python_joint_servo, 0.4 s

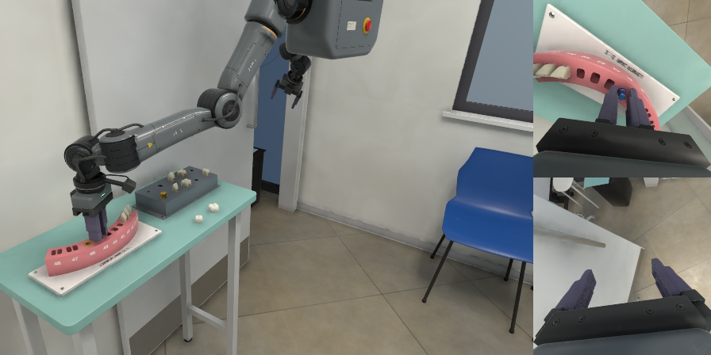R joints 85 35 -126 132 -84 -58 77, 360 -243 213, 51 -19 -84, -77 -54 -35, 94. L joints -2 32 83 53 -46 -82 -4, 120 778 80, 0 0 -100, -56 83 0, 18. Torso joints 646. Base. Camera -683 1121 618, 57 -70 -42, -76 -65 6
right.servo_j([1.484, 0.616, -2.204, 2.310, -1.463, -1.009, 1.342])
right.gripper.move(0.094)
left.servo_j([-0.033, 0.558, 1.446, 0.923, -0.799, -1.430, -0.071])
left.gripper.move(0.018)
torso.move(0.646)
base.move(0.000, 0.000, 0.000)

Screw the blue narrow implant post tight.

right.servo_j([1.484, 0.617, -2.204, 2.310, -1.461, -1.010, 1.341])
left.servo_j([0.035, 0.475, 1.445, 1.034, -0.362, -1.503, 0.424])
